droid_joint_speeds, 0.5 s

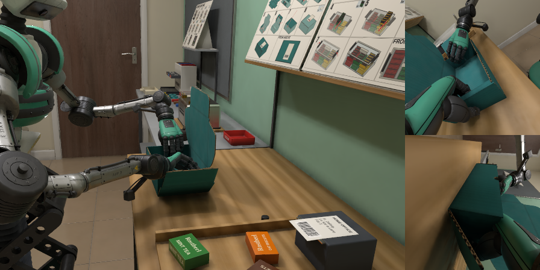R joints 29 55 -50 113 38 -16 -51, 524 -109 32, 83 5 -56, 1 99 10, 0, tips 12 41 122, 18 52 125, 4 54 125, -13 55 121, -30 50 109. L joints 34 32 -26 97 73 -81 -54, 480 119 32, 1 -7 -100, -13 99 -7, 6, tips 14 -36 126, 21 -55 124, 4 -57 125, -13 -58 122, -27 -60 109. Torso joints 216. Base. Camera 312 -1041 459, 24 93 -28, 97 -24 3

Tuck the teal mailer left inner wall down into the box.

[0.00, 0.00, 0.00, 0.00, 0.00, 0.00, 0.00, 1.00, 0.000, 0.000, 0.000, 0.000, 0.000, 0.000, 0.000, 0.000, 0.000, 0.000, 0.000, 0.000, 0.000, 0.000, 0.000, 0.13, -0.03, -0.19, 0.02, -0.27, -0.10, 0.19, 1.00, 0.000, 0.000, 0.000, 0.000, 0.000, 0.000, 0.002, 0.003, -0.003, 0.000, 0.000, 0.000, 0.000, 0.000, 0.000, 0.000, 0.000, 0.000, 0.000]
